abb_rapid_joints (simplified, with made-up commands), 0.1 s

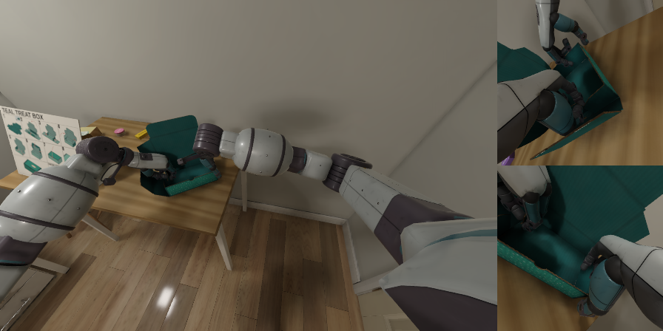R joints 77 35 -60 110 31 -91 56, 719 -83 46, -7 -9 -99, 100 2 -8, 42, tips 2 17 151, 22 103 153, 8 56 95. L joints 73 36 -46 91 76 -70 -53, 777 116 34, 22 1 -98, -8 100 0, 0, tips 27 -69 137, 34 -87 154, 8 -54 92. Torso joints 448. Base. Head -24 46. Camera 204 -33 585, 64 -28 -72, -40 -91 0
T_ROB_R: MoveAbsJ [77.4,34.7,-60.5,110.2,30.8,-91.5,56.0], v10, fine, tool0;
T_ROB_R: g_MoveTo 42.3;
T_ROB_R: Set_thumb [2.5,16.8,150.9];
T_ROB_R: Set_index [22.1,103.4,153.3];
T_ROB_R: Set_middle [8.5,55.7,94.6];
T_ROB_L: MoveAbsJ [73.0,35.9,-45.8,91.3,76.2,-70.3,-53.3], v10, fine, tool0;
T_ROB_L: g_MoveTo 0.0;
T_ROB_L: Set_thumb [27.2,-68.5,137.4];
T_ROB_L: Set_index [33.8,-86.8,153.5];
T_ROB_L: Set_middle [8.5,-54.4,92.2];
Set_torso [447.8];
Set_base [0.0,0.0,0.0];
Set_head [-23.9,46.0];

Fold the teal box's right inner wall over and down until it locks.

T_ROB_R: MoveAbsJ [76.7,35.1,-59.4,110.1,32.0,-90.1,56.0], v50, fine, tool0;
T_ROB_R: g_MoveTo 42.1;
T_ROB_R: Set_thumb [2.5,16.9,150.9];
T_ROB_R: Set_index [21.7,103.6,153.4];
T_ROB_R: Set_middle [8.9,55.4,94.6];
T_ROB_L: MoveAbsJ [73.1,35.7,-46.1,90.6,76.0,-70.5,-53.3], v30, fine, tool0;
T_ROB_L: Set_thumb [27.4,-74.6,133.7];
T_ROB_L: Set_index [33.3,-79.2,152.1];
T_ROB_L: Set_middle [8.5,-54.3,93.2];
